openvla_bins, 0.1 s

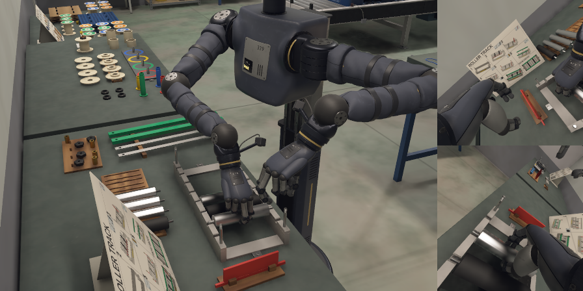R 63 190 1247, -1 83 56, 34 53 -78, 32, tips 14 23 124, 23 70 126, 6 70 125, -10 43 56, -22 42 50. L 137 111 1019, 2 87 49, 94 -18 29, 43, tips 15 -18 124, 23 -76 125, 6 -75 125, -10 -40 66, -21 -39 60. Base. Camera 830, -2 -87 -49

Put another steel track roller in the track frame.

128 128 128 128 128 129 44 128 128 128 128 128 128 128 128 128 128 128 128 128 128 128 128 128 128 128 128 128 115 128 128 128 128 128 128 128 128 128 128 128 128 128 128 128 128 128 128
